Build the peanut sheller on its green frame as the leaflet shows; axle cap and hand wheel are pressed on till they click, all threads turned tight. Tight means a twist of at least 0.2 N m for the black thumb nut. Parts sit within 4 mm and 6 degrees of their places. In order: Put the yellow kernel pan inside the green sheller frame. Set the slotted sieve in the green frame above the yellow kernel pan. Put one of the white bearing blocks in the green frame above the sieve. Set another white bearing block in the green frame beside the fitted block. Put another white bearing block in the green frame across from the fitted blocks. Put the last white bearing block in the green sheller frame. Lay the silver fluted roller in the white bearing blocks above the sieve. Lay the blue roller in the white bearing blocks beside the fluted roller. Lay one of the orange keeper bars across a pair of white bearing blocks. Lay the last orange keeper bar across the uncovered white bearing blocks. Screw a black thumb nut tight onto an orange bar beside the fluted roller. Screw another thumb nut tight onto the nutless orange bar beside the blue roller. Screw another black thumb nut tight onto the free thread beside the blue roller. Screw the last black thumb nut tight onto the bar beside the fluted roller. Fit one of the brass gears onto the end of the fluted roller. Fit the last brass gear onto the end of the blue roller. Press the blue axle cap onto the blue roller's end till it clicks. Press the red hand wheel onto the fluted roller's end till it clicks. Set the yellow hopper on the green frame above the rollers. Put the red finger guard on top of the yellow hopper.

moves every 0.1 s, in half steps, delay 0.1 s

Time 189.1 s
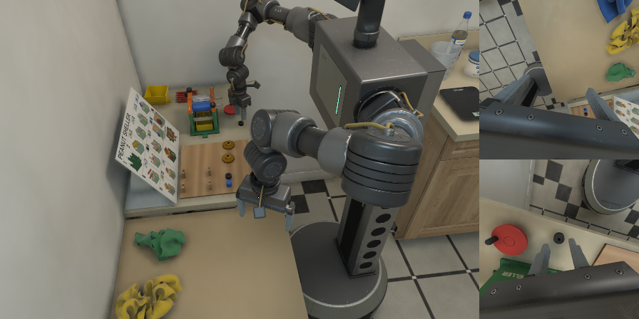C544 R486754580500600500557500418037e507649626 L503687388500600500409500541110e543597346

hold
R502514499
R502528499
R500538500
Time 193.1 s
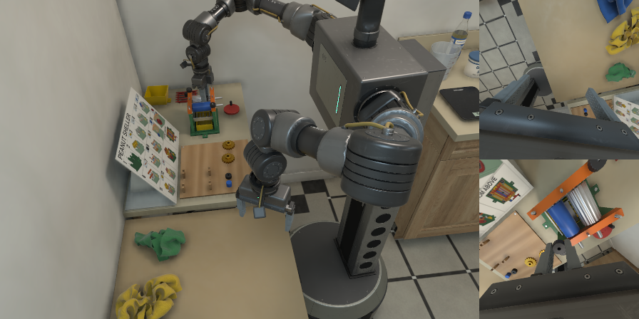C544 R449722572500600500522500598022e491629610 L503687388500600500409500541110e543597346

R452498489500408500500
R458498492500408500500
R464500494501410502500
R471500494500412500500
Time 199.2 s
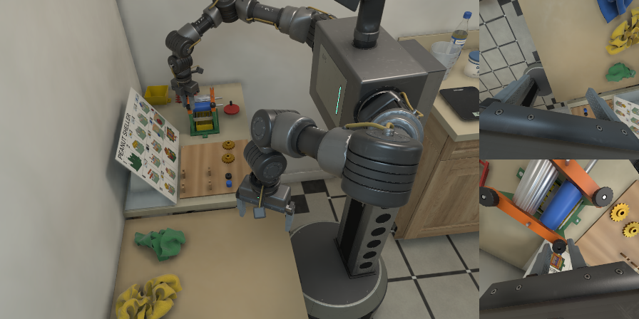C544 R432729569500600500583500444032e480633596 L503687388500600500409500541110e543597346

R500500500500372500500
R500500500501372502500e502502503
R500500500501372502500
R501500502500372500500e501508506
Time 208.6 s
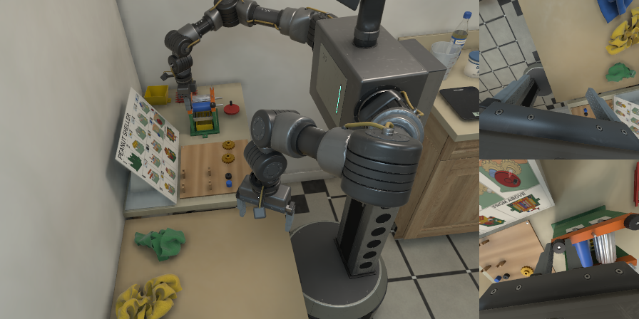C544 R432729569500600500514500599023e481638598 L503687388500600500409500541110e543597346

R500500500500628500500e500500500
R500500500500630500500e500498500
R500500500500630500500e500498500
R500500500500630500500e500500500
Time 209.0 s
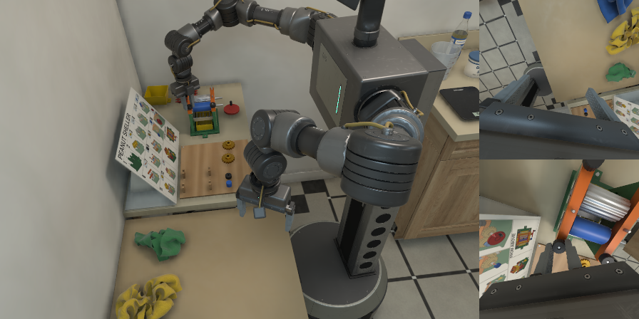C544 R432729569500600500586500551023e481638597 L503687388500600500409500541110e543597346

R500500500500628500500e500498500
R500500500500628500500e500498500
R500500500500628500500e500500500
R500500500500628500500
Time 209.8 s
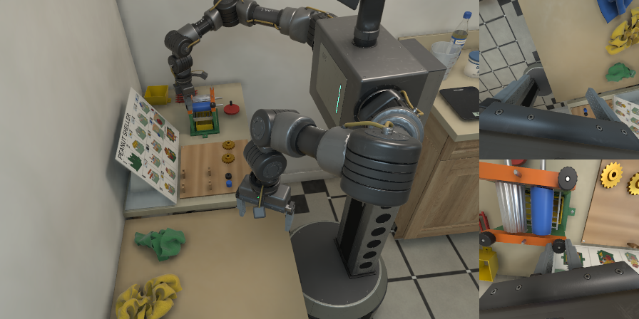C544 R432729569500600500531500405023e481638597 L503687388500600500409500541110e543597346

R500500500500618500500
R500500500500578500500
R500500500500534500500
hold
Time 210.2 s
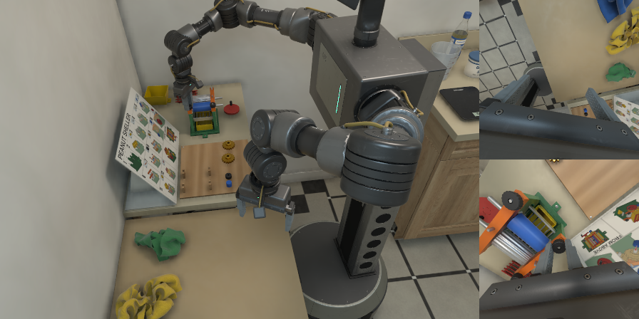C544 R432729569500600500460500409023e481640598 L503687388500600500409500541110e543597346

hold
R500500500500496500510
R500500500500484500508
R500500500500444500500e499488498
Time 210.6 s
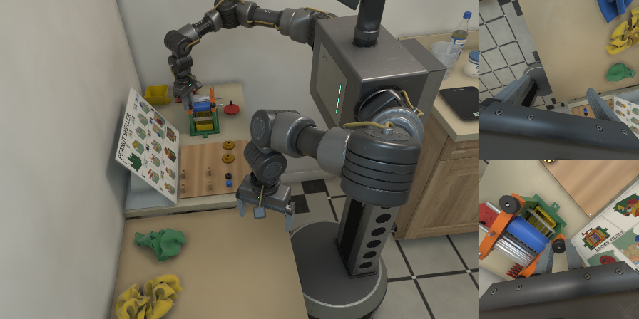C544 R432729569500600500453500412023e481640598 L503687388500600500409500541110e543597346

R500500500500402500500
R502500499500378500500
R502500499500372500500e498476497
R500500500500372500500
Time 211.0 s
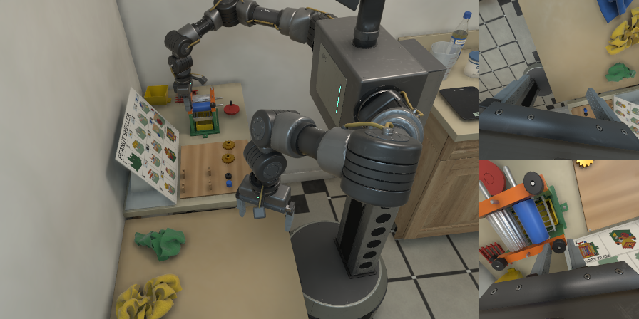C544 R432729569500600500509500400031e481638597 L503687388500600500409500541110e543597346

R498498501500372500500
R500502500500372500500
R500500500500372500500
R500498500500370500500
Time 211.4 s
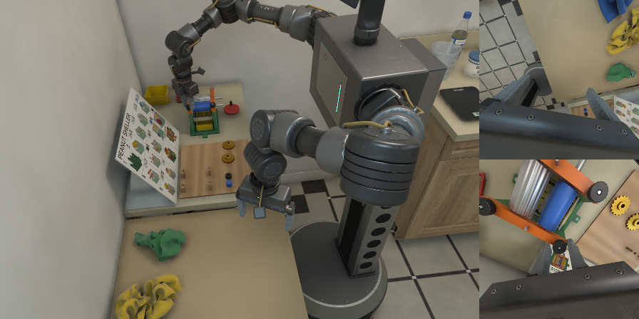C544 R432729569500600500576500435031e480634596 L503687388500600500409500541110e543596345

R502498499500370500500e501500502
R502498499501372502500
R501502502501370502500e502506503
R498500501500370500500e501502502
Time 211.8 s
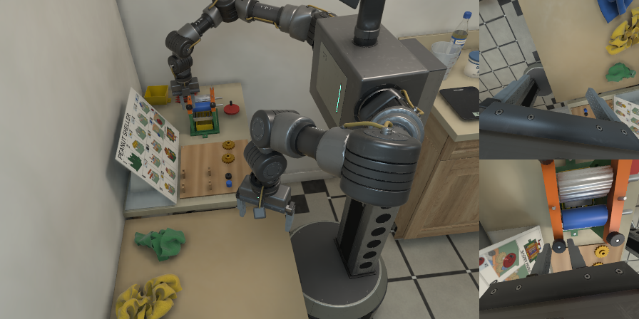C544 R432729569500600500598500518031e480632596 L503687388500600500409500541110e543597345

R501500502500372500500
R500498500500374500500e501500502
R502500499500370500500
R500500500500372500500e499502498
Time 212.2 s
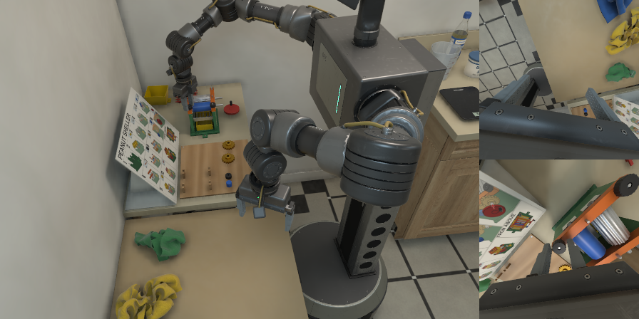C544 R432729569500600500547500588031e480632596 L503687388500600500409500541110e543597346

R499498498500372500500
R500500500500372500500e501502502
R500500500500370500500
R501500502500374500500e502504503
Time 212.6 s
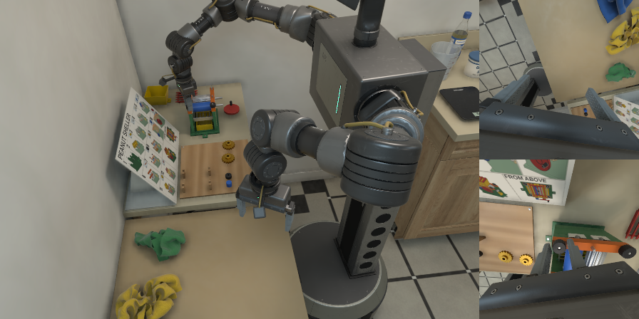C544 R432729569500600500460500592031e480632595 L503687388500600500409500541110e543597346

R500500500501372502500
R501500502500372500500e500502500
R500498500500378500500
R500500500500422500500
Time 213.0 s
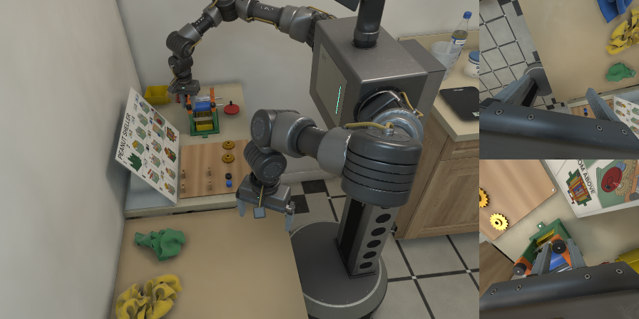C544 R432729569500600500404500527031e480632595 L503687388500600500409500541110e543597346

R500500500500468500500
R500500500500494500500
hold
hold
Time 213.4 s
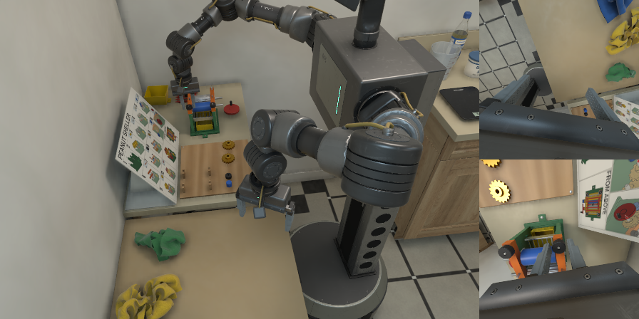C544 R432729569500600500402500481031e480631595 L503687388500600500409500541110e543597346

R502500499500504500468
R502500499500514500500
R500500500500554500500
R500500500500598500500
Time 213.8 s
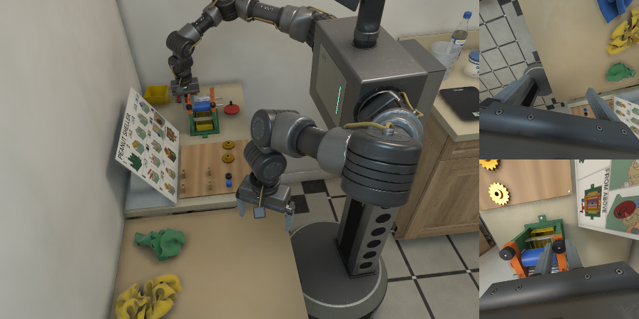C544 R432729569500600500401500488024e480631595 L503687388500600500409500541110e543597346

R500500500500624500500
R500500500500630500500
R500500500500630500500
R500500500500628500500
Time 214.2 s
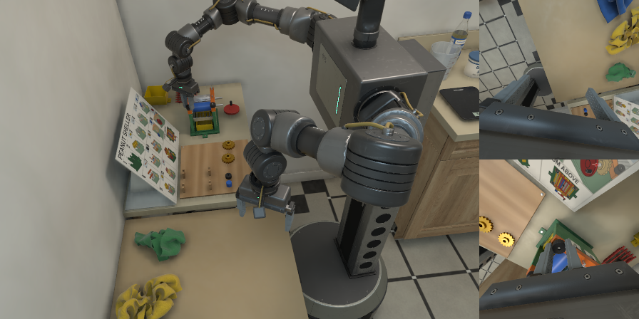C544 R432729569500600500425500566024e481635597 L503687388500600500409500541110e543597346

R500500500500628500500e500508504
R500500500498628501500
R500500500498628501500e502492499
R500500500500628500500
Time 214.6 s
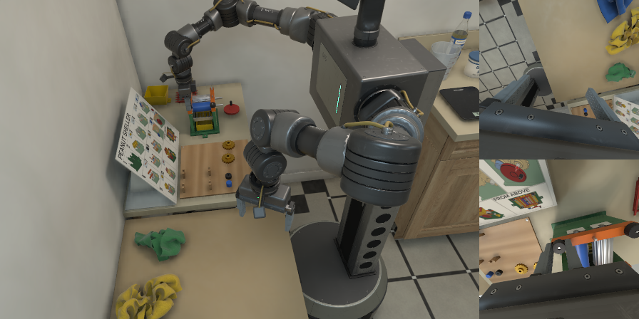C544 R432729569500600500504500600024e481638597 L503687388500600500409500541110e543597346

R500500500500628500500e499494498
R500500500500628500500
R500500500500628500500e500500500
R500500500500628500500e500500500
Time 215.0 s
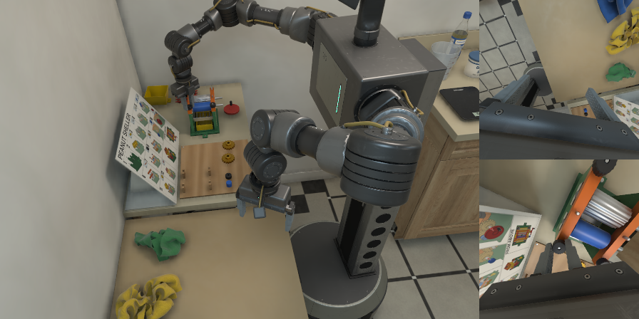C544 R432729569500600500580500560024e481638597 L503687388500600500409500541110e543597346

R500500500500628500500e500500500
R500500500500628500500e500500500
R500500500500630500500e500500500
R500500500500628500500e500500500
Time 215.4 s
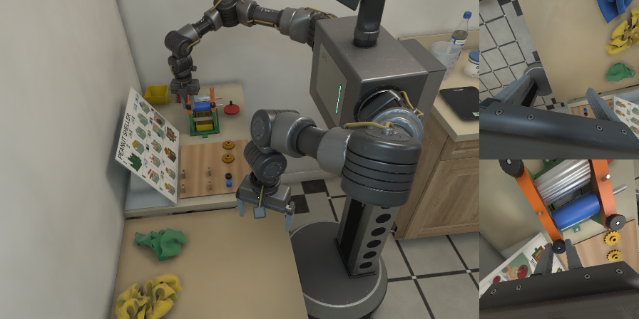C544 R432729569500600500597500475024e481638597 L503687388500600500409500541110e543597346

R500500500500630500500e500498500
R500500500500630500500e500496500
R500500500500626500500e501502502
R500500500500628500500e501504502
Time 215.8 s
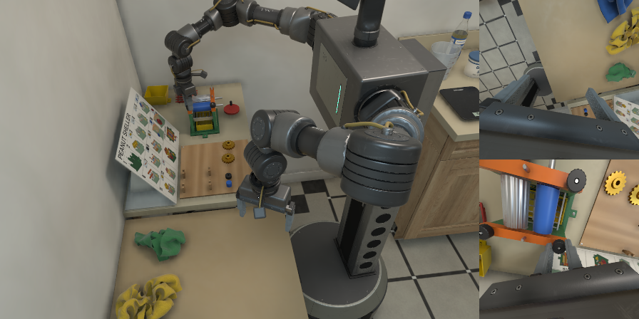C544 R432729569500600500551500414024e481638597 L503687388500600500409500541110e543597346

R500500500500630500500
R500500500500622500500e500508504
R500500500500582500500
hold
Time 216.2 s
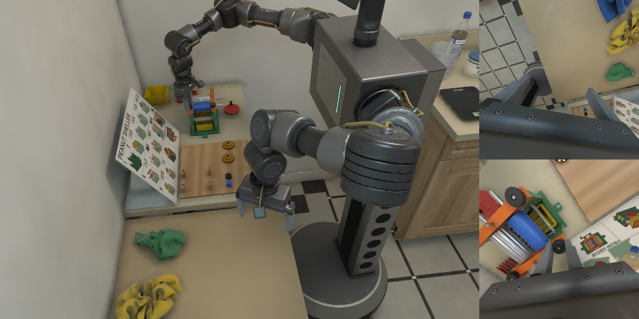C544 R432729569500600500459500409024e481639598 L503687388500600500409500541110e543597346

hold
hold
R500498500500496500510
R500498500500486500508
R500498500500446500500
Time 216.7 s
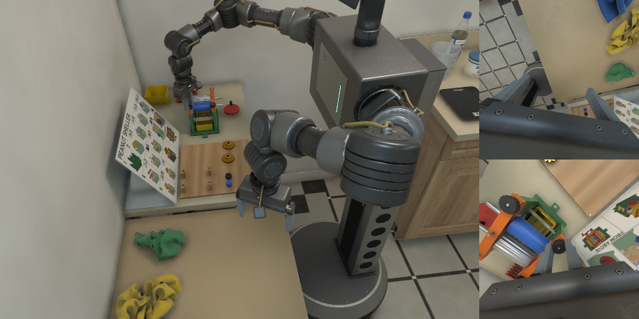C544 R432729569500600500454500411024e481640598 L503687388500600500409500541110e543597346

R500500500500402500500
R500500500500378500500
R500500500500374500500e498478497
R500498500501370502500
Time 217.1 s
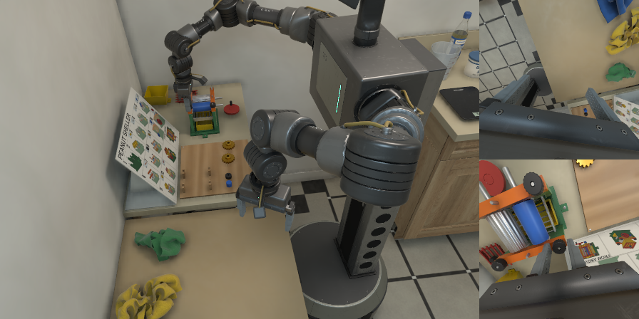C544 R432730569500600500508500400032e481638597 L503687388500600500409500541110e543597346

R502500499500370500500
R500500500500372500500e498478492
R500500500500372500500e498484492
R500498500500372500500
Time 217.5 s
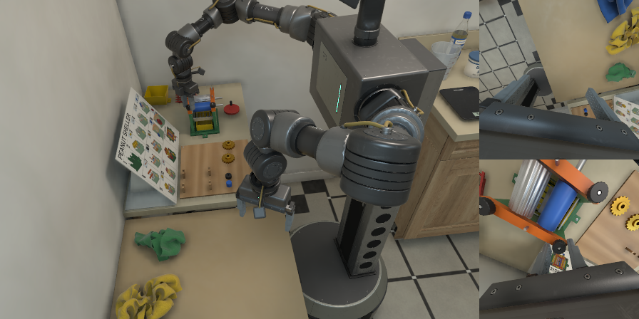C544 R432730569500600500576500436032e480634596 L503687388500600500409500541110e543597346

R500498500500372500500e500502500
R500500500500372500500
R501502502500372500500e501502502
R500500500501372502500e500500500
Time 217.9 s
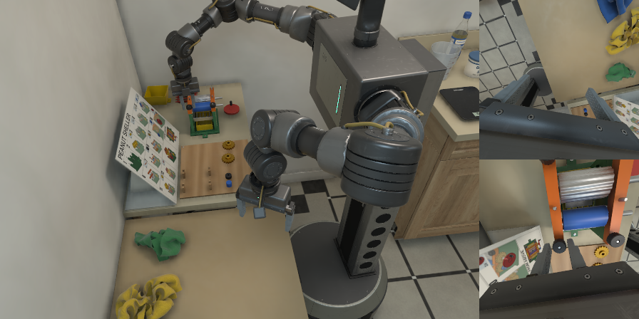C544 R432729569500600500595500530032e480632595 L503687388499600500409500541110e543597346

R500500500501372502500e502500503
R500498500500372500500e500502500
R500500500500372500500
R500500500500372500500e501500502
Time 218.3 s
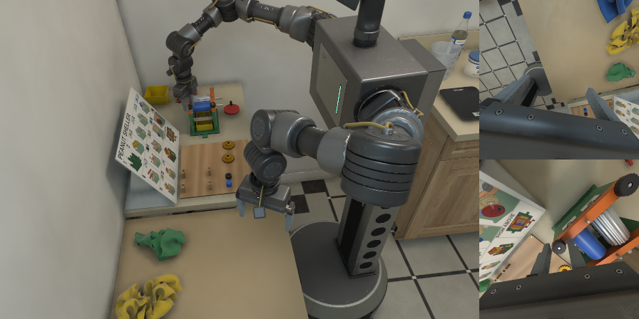C544 R432729569500600500537500593032e480632595 L503687388500600500409500541110e543597346

R500500500500372500500
R500500500500372500500e500508504
R500498500500372500500
R501500502500372500500e501500502
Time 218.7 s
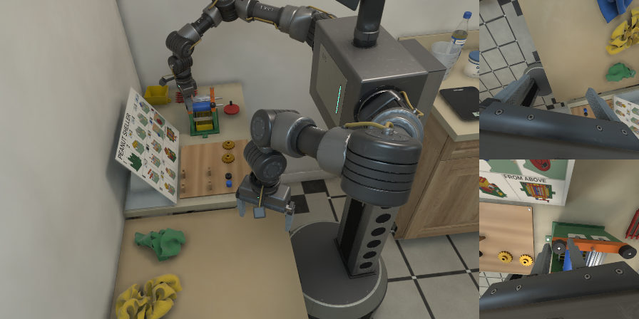C544 R432729569500600500450500587032e480632595 L503687388500600500409500541110e543597346

R500500500500372500500e501502502
R502500499500372500500
R500498500500382500500
R500500500500422500500
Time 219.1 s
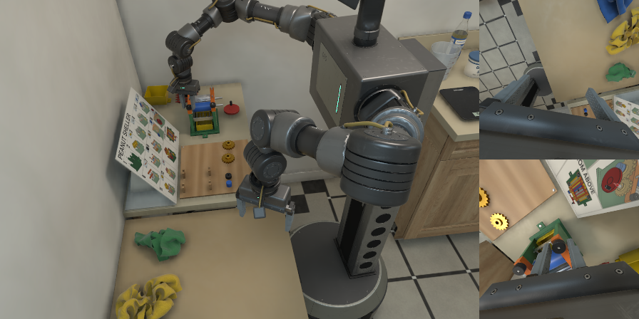C544 R432729569500600500401500516032e480632596 L503687388500600500409500541110e543596346

R500500500500466500500
hold
hold
R500498500500504500468
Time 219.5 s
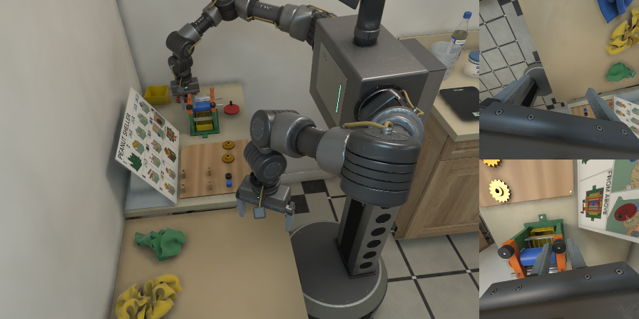C544 R432730569500600500402500480032e480631595 L503687388500600500409500541110e543597346

R500498500500516500500
R500500500500556500500
R500500500500598500500
R500500500500624500500
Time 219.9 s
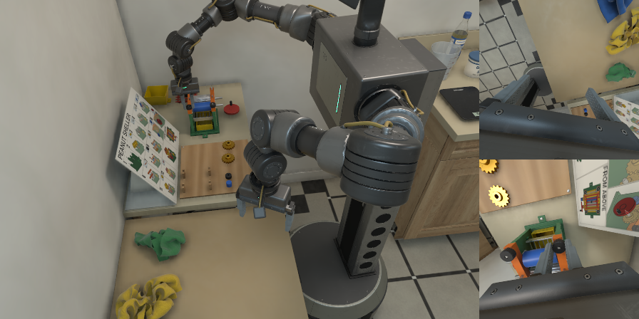C544 R432729569500600500400500496023e480632595 L503687388500600500409500541110e543597346

R500500500500628500500
R500500500500628500500
R500500500500628500500
R500500500500628500500e502514503
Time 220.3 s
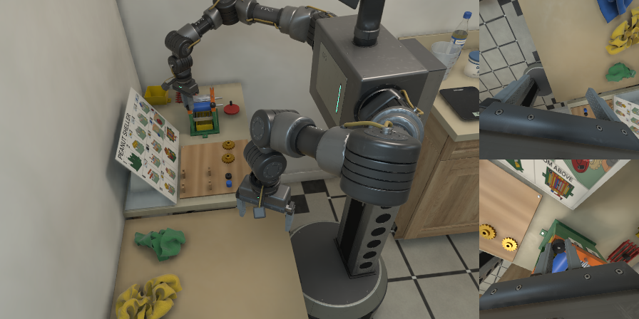C544 R432729569500600500424500565023e481636597 L503687388500600500409500541110e543597346

R500500500500628500500e501506502
R500500500500630500500e500498500
R500500500500628500500
R500500500500630500500e500498500
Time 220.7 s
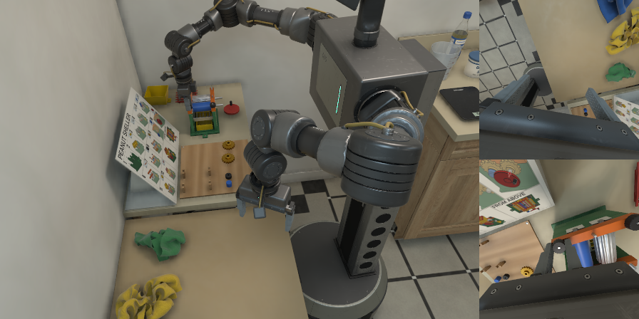C544 R432729569500600500514500599023e481638597 L503687388499600500409499541110e543597346

R500500500500630500500e500498500
R500500500500630500500e500496500
R500500500500630500500e500498500
R500500500500628500500e500498500
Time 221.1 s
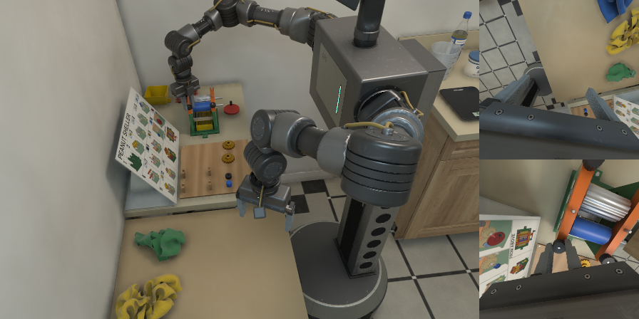C544 R432729569500600500586500550023e481638597 L503687388500600500409500541110e543597346

R500500500500628500500e500500500
R500500500500628500500e501504502
R500500500500630500500e500498500
R500500500500628500500
